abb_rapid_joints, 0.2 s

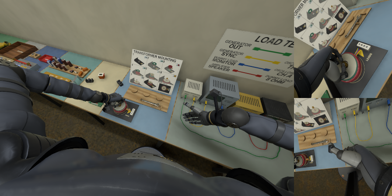R joints 53 75 -82 139 58 -51 125, 343 -149 228, -14 80 -58, 60 -40 -70, 30, tips 86 61 87, 21 106 124, 4 107 125, -13 107 121, -29 103 103. L joints 89 56 -146 102 -13 -11 99, 444 284 63, -2 1 -100, -79 61 2, 8, tips 17 -30 107, 18 -63 108, 6 -44 74, -10 -40 66, -21 -39 59. Torso joints 858. Base. Head 10 58. Camera 119 11 735, 53 9 -84, 17 -99 0
T_ROB_R: MoveAbsJ [52.9,74.9,-82.1,138.6,58.1,-51.3,125.1], vmax, fine, tool0;
T_ROB_R: g_MoveTo 30.3;
T_ROB_R: Set_thumb [85.6,61.2,87.4];
T_ROB_R: Set_index [20.8,106.3,124.0];
T_ROB_R: Set_middle [3.7,106.5,124.9];
T_ROB_R: Set_ring [-12.8,106.6,121.4];
T_ROB_R: Set_little [-29.0,103.0,102.8];
T_ROB_L: MoveAbsJ [88.6,56.1,-145.6,102.4,-13.0,-11.0,99.1], vmax, fine, tool0;
T_ROB_L: g_MoveTo 8.3;
T_ROB_L: Set_thumb [17.3,-30.3,106.6];
T_ROB_L: Set_index [17.9,-63.4,107.9];
T_ROB_L: Set_middle [6.4,-43.9,73.9];
T_ROB_L: Set_ring [-9.6,-40.0,65.8];
T_ROB_L: Set_little [-21.4,-39.3,59.2];
Set_torso [858.1];
Set_base [0.0,0.0,0.0];
Set_head [9.7,57.5];

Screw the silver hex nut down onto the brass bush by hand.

T_ROB_R: MoveAbsJ [53.0,74.9,-82.0,138.7,58.3,-51.5,125.2], vmax, fine, tool0;
T_ROB_R: g_MoveTo 30.2;
T_ROB_R: Set_thumb [85.5,61.2,87.5];
T_ROB_R: Set_index [21.1,105.6,124.2];
T_ROB_R: Set_middle [3.7,106.5,124.8];
T_ROB_R: Set_ring [-12.9,106.7,121.3];
T_ROB_R: Set_little [-28.2,104.3,102.2];
T_ROB_L: MoveAbsJ [85.9,57.7,-142.2,105.8,-3.7,-21.0,96.7], vmax, fine, tool0;
T_ROB_L: g_MoveTo 8.5;
T_ROB_L: Set_thumb [17.3,-30.5,106.5];
T_ROB_L: Set_index [17.9,-63.3,107.8];
T_ROB_L: Set_middle [6.2,-44.0,73.6];
T_ROB_L: Set_ring [-9.6,-40.0,65.4];
T_ROB_L: Set_little [-21.2,-39.3,59.3];
Set_torso [855.8];
Set_head [9.6,57.4];
